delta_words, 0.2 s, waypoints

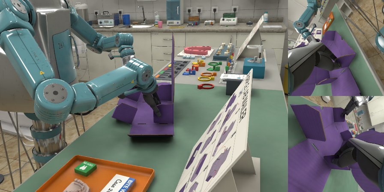R 34 413 946, 35 94 -2, 6 0 100, 0, tips 15 39 124, 17 51 125, 7 44 63. L -64 386 1179, 28 96 0, 3 0 100, 0, tips 15 -39 125, 16 -54 126, 6 -44 74. Base. Camera 1300, -2 34 94, 100 5 0

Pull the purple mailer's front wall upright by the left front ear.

R down 4 tipleft 1t504528487i506472485m500500500 L right 22 down 1 near 1 tipleft 9 open 1t503476489i505523488m500500498 B500500500
